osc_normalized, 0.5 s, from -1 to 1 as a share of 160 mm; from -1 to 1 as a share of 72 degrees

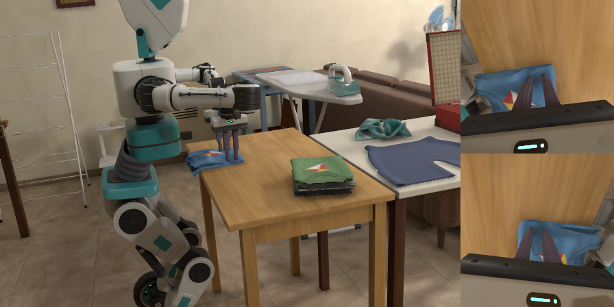R 322 -87 23, 0 7 -100, -100 0 0, 22. L 323 42 22, 0 -7 -100, 100 -1 0, 22. Base. Camera -39 -1706 582, 20 93 -31, 97 -24 -9

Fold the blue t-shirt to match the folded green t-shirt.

[-0.040, -0.002, 0.001, 0.000, 0.000, 0.000, 0.66, -0.036, -0.001, 0.003, 0.000, 0.000, 0.000, 0.65, 0.000, 0.000, 0.000]
